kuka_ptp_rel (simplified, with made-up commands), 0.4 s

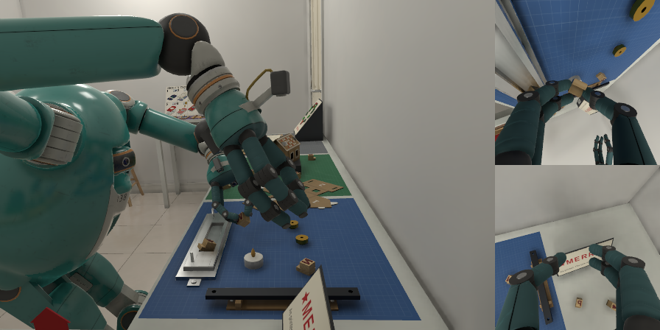R joints 94 120 -62 110 -100 69 -43, 497 -564 227, 49 -37 -79, -45 -88 13, 33, tips 0 -26 145, 12 25 147, -12 25 147. L joints 88 22 -56 107 -133 66 80, 447 -212 71, 26 -69 -67, 90 -7 43, 13, tips 0 15 145, 12 -17 146, -12 -13 145. Torso joints 385. Base. Camera 424 -937 379, 6 96 -26, 99 -8 -6

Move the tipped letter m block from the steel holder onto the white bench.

R: GRIP(34.1)
L: PTP_REL {A1 -7.71, A2 -3.98, A3 9.69, A4 -7.27, A5 5.72, A6 -1.55, A7 16.91}
L: GRIP(0.0)
L: SET_thumb({thumb_x 0.0, thumb_y -3.3, thumb_z -1.4})
L: SET_index({index_x 0.0, index_y 2.8, index_z -0.8})
L: SET_middle({middle_x 0.0, middle_y 2.7, middle_z -0.4})
